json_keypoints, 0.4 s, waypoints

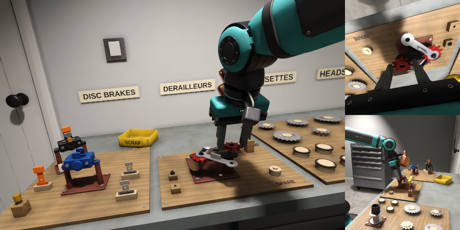R 513 -6 915, 30 -8 -95, 26 97 0, 47. Camera 175 264 1108, 91 -33 -26, -36 -93 -8
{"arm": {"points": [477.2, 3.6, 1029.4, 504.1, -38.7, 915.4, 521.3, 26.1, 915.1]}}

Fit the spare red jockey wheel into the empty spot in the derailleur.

{"arm": {"points": [477.3, 5.9, 1026.2, 505.4, -32.5, 912.1, 520.6, 25.0, 912.0]}}
